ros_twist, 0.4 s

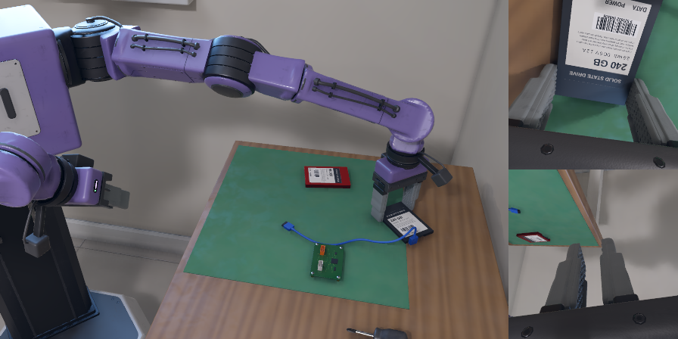R 357 154 170, -31 62 -72, -74 -63 -22, 19. L 502 671 14, 1 0 -100, -13 -99 -1, 69. Camera 989 17 669, -68 44 -59, 54 84 0

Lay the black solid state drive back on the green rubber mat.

right_twist: {linear: {x: 0.000, y: 0.000, z: 0.000}, angular: {x: 0.00, y: 0.00, z: 0.00}}
right_gripper: {position: 0.019}
left_twist: {linear: {x: -0.001, y: -0.002, z: -0.001}, angular: {x: 0.00, y: 0.00, z: 0.00}}
left_gripper: {position: 0.083}
